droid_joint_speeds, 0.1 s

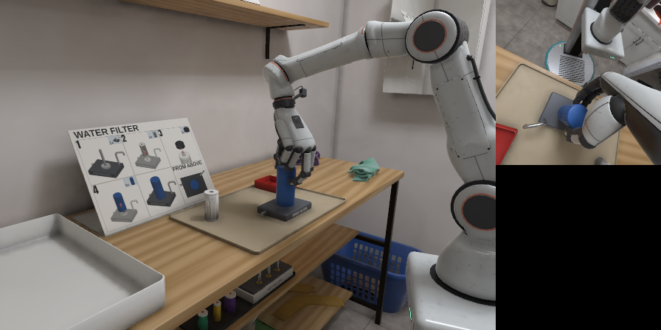R joints 22 17 89 -32 107 152, 536 -213 954, 33 -18 -93, -81 45 -38, 57, tips 24 27 176, 34 105 178, 8 106 178, -14 57 92, -30 56 83. Torso joints 406. Base. Camera 282 806 1240, 34 -91 -25, -93 -35 2

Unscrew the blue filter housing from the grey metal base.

[-0.06, -0.16, 0.21, -0.36, -0.23, -1.74, 0.70, -0.004, 0.022, -0.006, -0.001, -0.009, -0.001, -0.003, -0.009, -0.001, 0.001, -0.001, -0.024, 0.003, 0.005, -0.017, 0.000, 0.000, 0.000, 0.00]
